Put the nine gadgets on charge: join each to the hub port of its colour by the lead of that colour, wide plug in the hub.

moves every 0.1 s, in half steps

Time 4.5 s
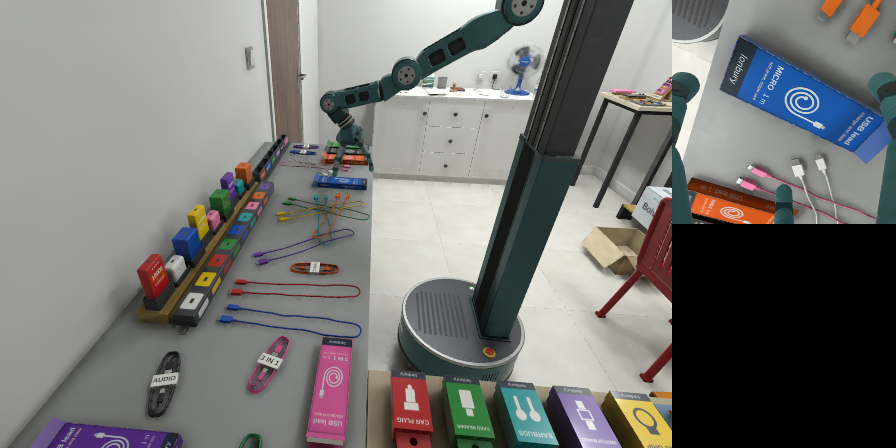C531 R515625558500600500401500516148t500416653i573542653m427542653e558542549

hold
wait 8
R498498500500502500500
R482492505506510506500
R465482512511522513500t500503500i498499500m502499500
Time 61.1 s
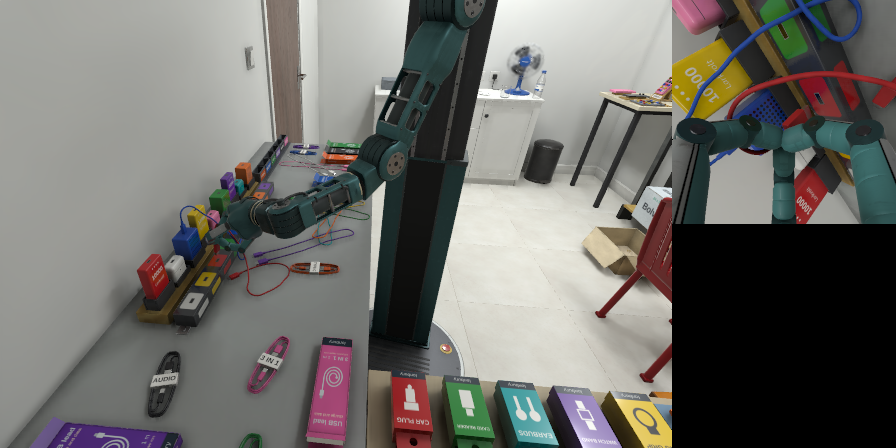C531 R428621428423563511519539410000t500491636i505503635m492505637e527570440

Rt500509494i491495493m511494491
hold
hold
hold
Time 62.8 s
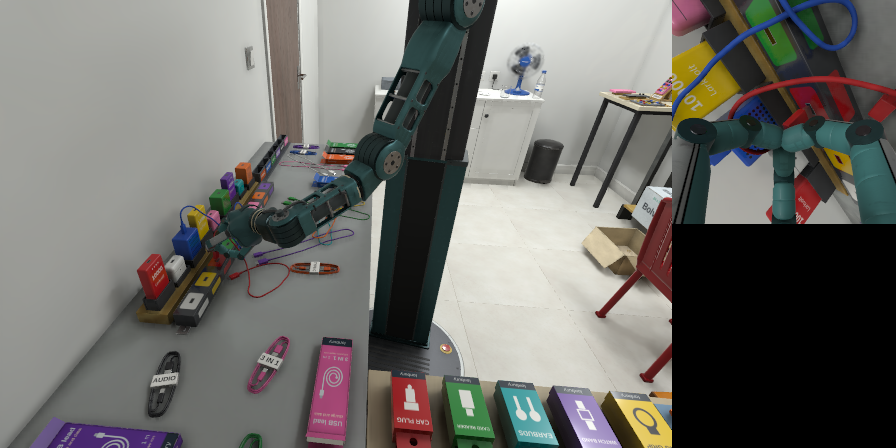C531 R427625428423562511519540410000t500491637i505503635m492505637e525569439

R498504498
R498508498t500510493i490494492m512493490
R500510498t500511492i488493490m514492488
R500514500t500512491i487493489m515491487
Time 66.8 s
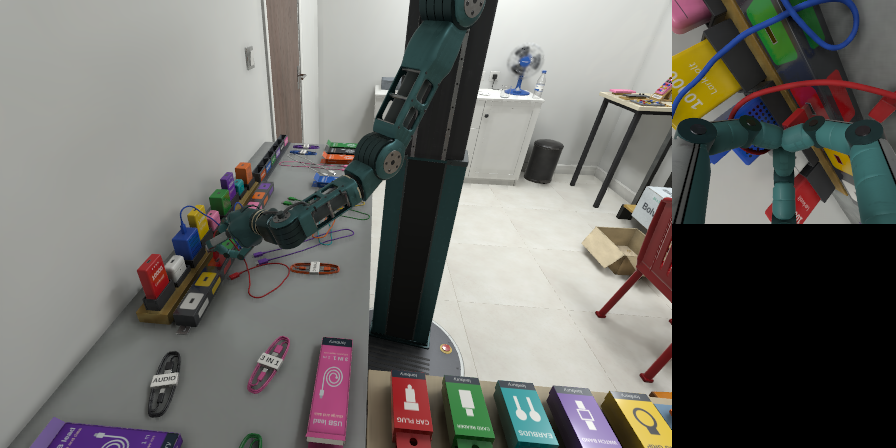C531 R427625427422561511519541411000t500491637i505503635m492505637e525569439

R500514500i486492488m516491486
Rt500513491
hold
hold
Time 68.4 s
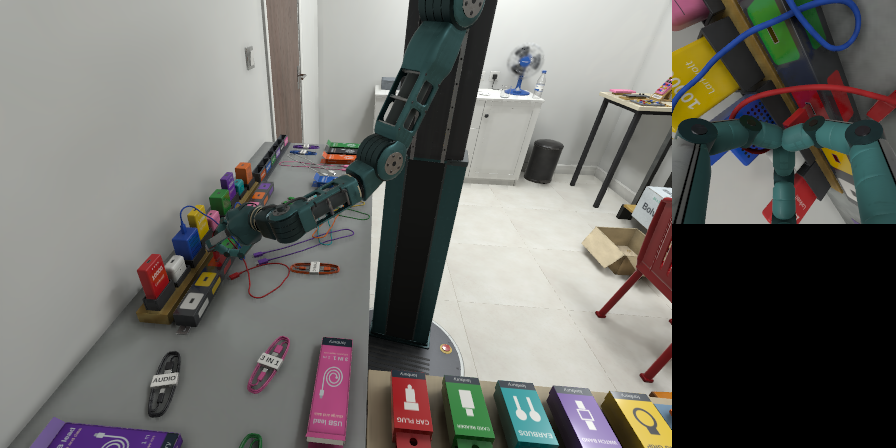C531 R427625427424565508524540412000t500491637i505503636m492505637e526570441

R502506500
R500510500
R498510500i489494491m513493489
R500512500t500511492i488493490m514492488
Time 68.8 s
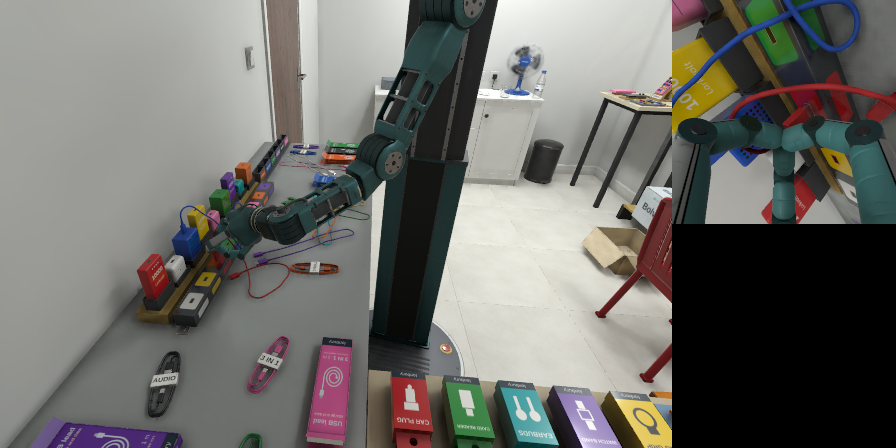C531 R427625427424564508524540411000t500491637i505503636m492505637e526570440

Rt500513490i486492488m516491486
Ri486492487m516491485
hold
hold
R502516500t500519484i479488478m523487476
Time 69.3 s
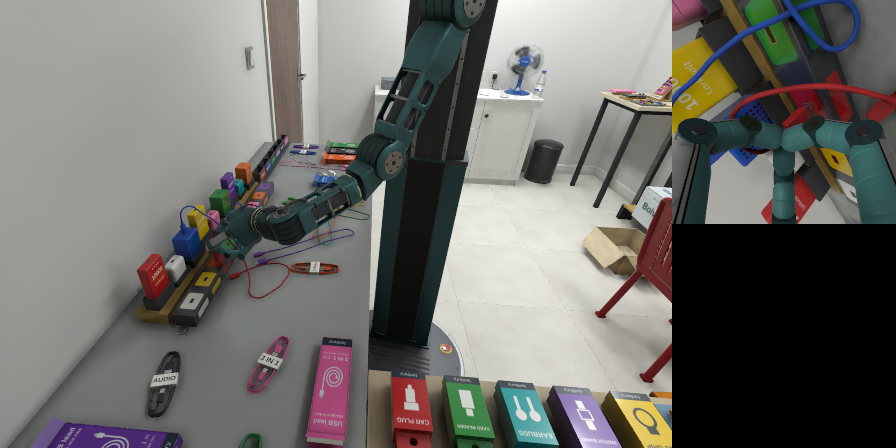C531 R427625427424564508524540411000t500491637i505503636m492505637e526570440

R502518500t500524477i474485468m528484465
R502522502m529483465
R502526502i473485467m529483464
R502530502
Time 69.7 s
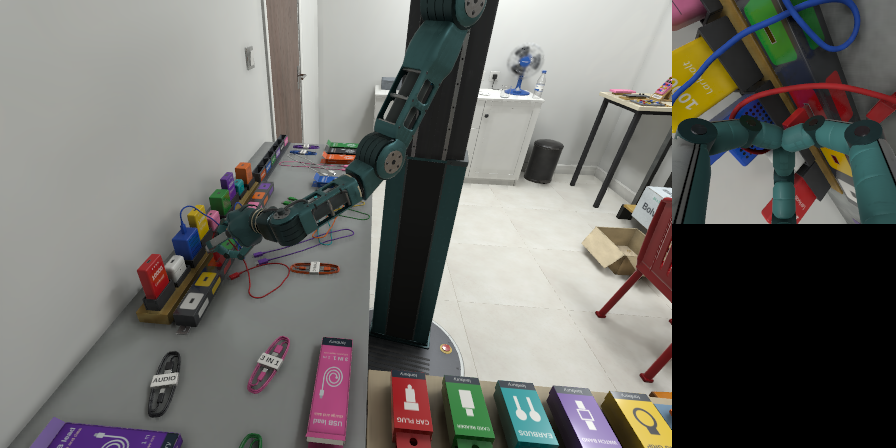C531 R427626427423563508523540411000t500491637i505503635m491505637e525569440

R502532502
R502532502
hold
hold
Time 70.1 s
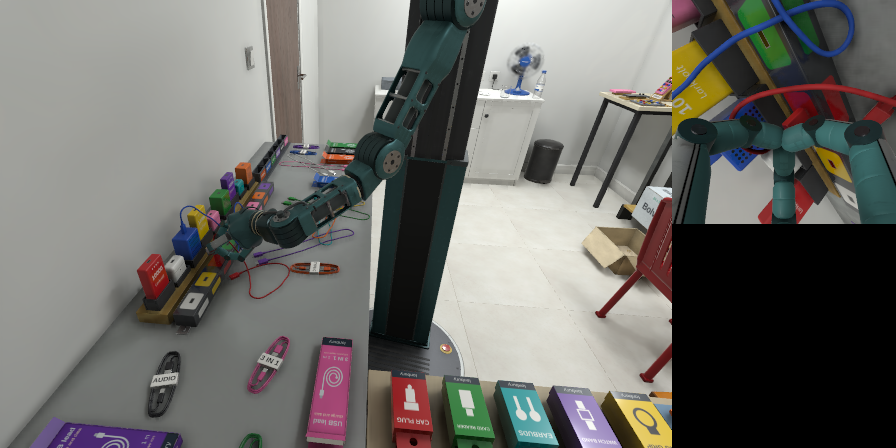C531 R427627427423564508524540411000t500491637i505503635m492505637e525569439

hold
R502524500
R502526500
R502528500
R502532500
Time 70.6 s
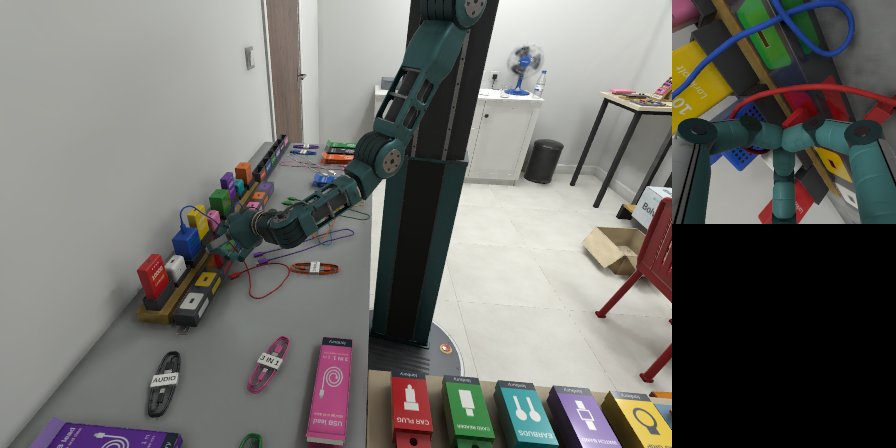C531 R427627427423563508523540411000t500491637i505503635m492505637e524569439

hold
hold
R504520500
R504512502i474485468m529484465
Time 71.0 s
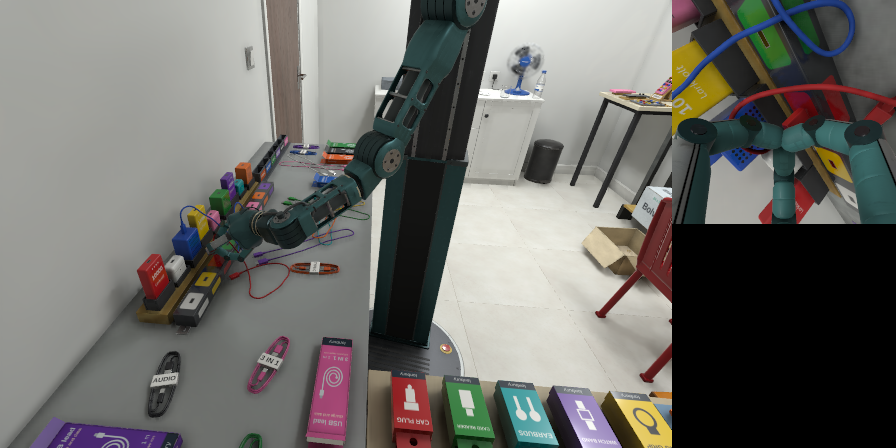C531 R427627427423563508523540411000t500491637i505503635m492505637e524569439

R502506502t500518484i480488478m523487475
R502502502t500505494i495497493m508495491
R502500500t500494499i507504500m496502498
Rt500493499i509505501m494503499
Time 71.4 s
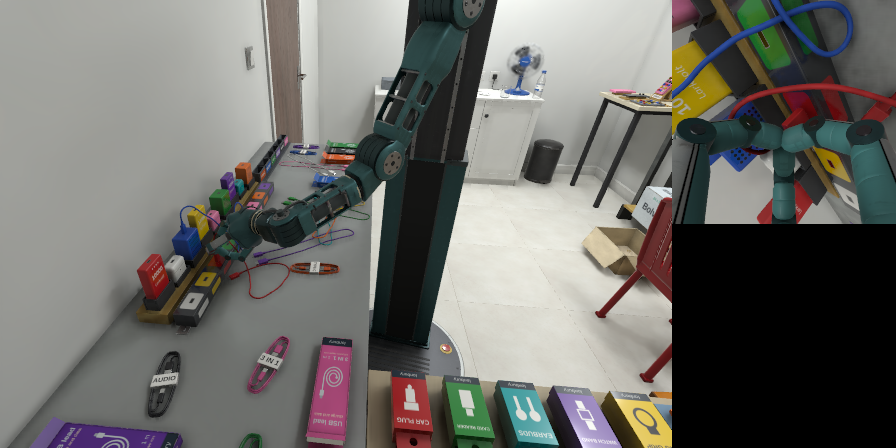C531 R427627427424565508524540412001t500490636i506503634m491505636e525570440

R504498500t500492500i509505502m493504500
R506496500t500494501i505503502m496503501
R510492499t500496501
R516486499t500496501i501501500m499501500
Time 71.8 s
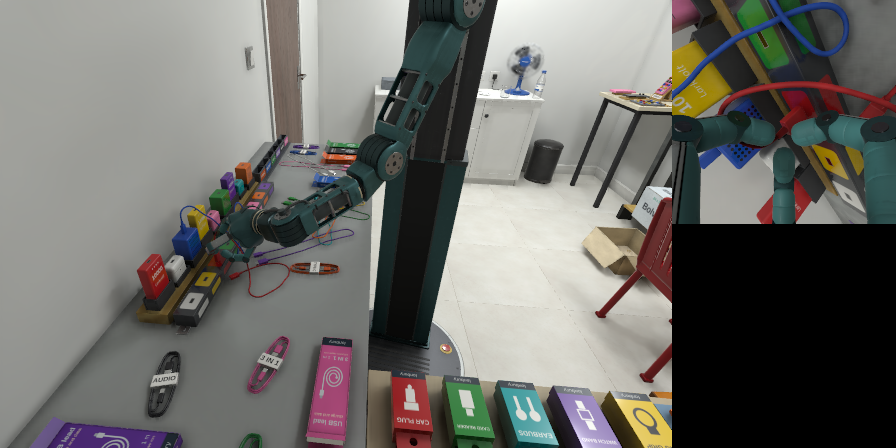C531 R428626427424565508524540412017t500482636i514508636m486508636e527571441

R524480499
R530474498t500497500i502501500
R538468498t500499500
R542466496t500502500
